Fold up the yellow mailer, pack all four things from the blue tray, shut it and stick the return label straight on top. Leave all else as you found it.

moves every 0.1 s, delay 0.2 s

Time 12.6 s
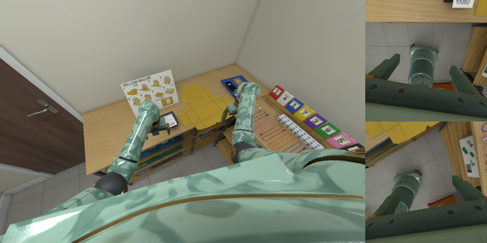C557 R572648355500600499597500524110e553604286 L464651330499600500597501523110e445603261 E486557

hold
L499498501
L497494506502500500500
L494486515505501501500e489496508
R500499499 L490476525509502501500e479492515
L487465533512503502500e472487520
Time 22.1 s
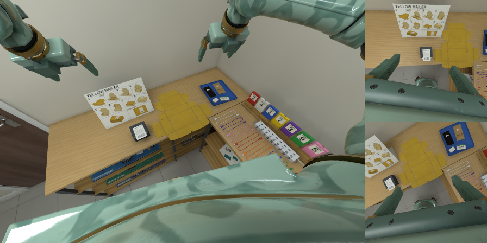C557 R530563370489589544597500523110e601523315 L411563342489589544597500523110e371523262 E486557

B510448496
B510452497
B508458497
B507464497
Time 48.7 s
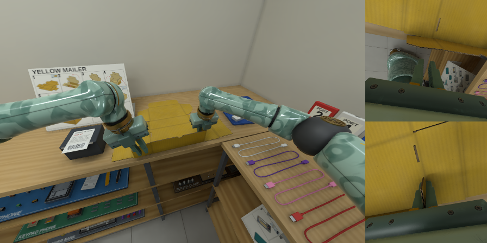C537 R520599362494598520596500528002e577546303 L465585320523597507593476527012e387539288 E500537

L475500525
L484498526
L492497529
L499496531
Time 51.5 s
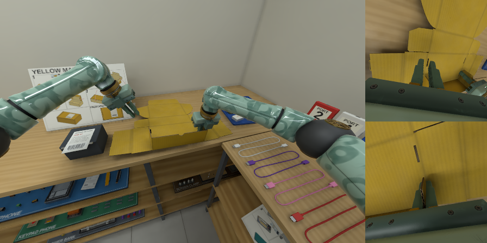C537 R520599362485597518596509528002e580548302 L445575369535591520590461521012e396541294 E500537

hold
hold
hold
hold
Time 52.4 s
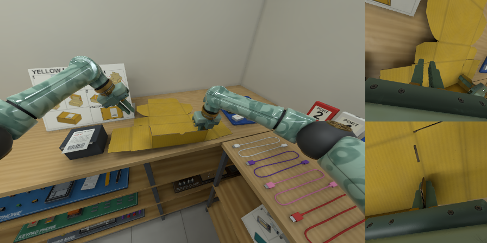C537 R520599362482597517595513528002e581549301 L439575373536590523589459519012e397542294 E500537

hold
R500509500 L500512501500501500528
L500523501
L500531501
L502531502
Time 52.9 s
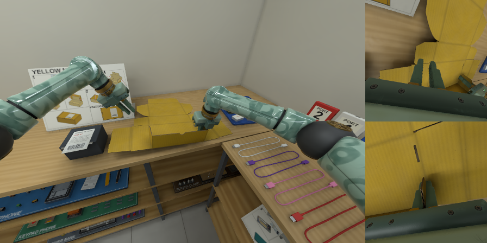C537 R520599362482597517595513528002e580549301 L439576373536590523589459518029e397542294 E500537

L504526504
L506518505
L507514505
L509511504
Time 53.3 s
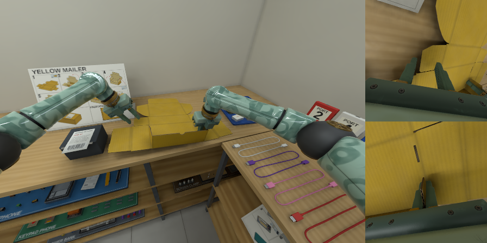C537 R520599362482597517595513528002e581549301 L440588374537590523589459518040e397548294 E500537

R500509500498500498500 L509502504500500498500
R500509500499500497500 L508493503500500497500
R500509500499500495500 L508490503501500495500
R500509500499500494500 L511492504502500494500
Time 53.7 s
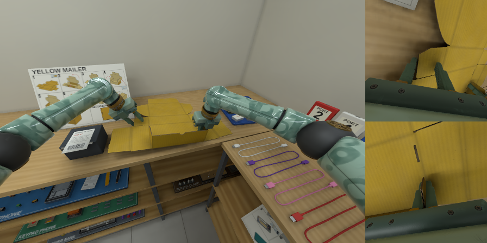C537 R520599362483597517595512528002e580548301 L443592375537590523589458518041e400550295 E500537

R500509500500500493500 L514493505502500493500
R500509500500500493500 L519493506502500493500
R500510500 L524492506
R500511500 L528492507
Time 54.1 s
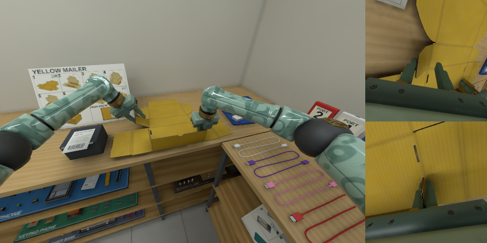C537 R520599362492598519596502528002e577546302 L448588377545586525585450517041e401551296 E500537

L531496509
L530503510
L527511509500500499500
L525517508
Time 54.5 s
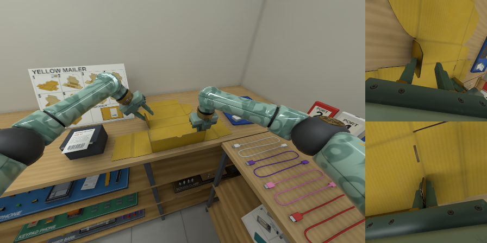C537 R520599362494598520596500528002e577546303 L458585379547584526584448517040e407550299 E500537

L521524507
L516526506
L509519504
L503505502500500501500
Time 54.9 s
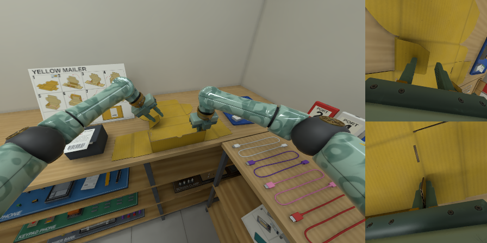C537 R520599362494598520596500528002e577546303 L469591382548584526583447517040e416552302 E500537

L497492500499499505500
L491481498497499509500
L484476497496498513500
L480482496495498516500
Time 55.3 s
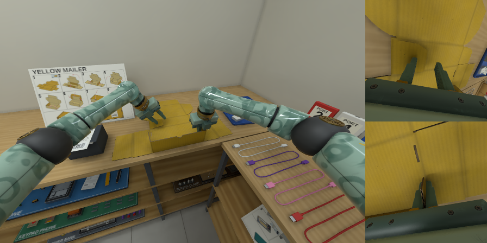C537 R520599362494598520596500528002e577546303 L470594382545586525585450517040e418552303 E500537

L480493498496497517500
L482502502497497516500
L483507504498497515500
L484507504499498516500
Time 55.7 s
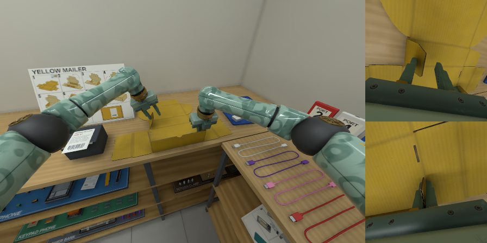C537 R520599362494598520596500528002e577546303 L462586381522595522594473523040e422543304 E500537

L484506504499498516500
L485506504499497514500
L491505502499498509500
L496502501
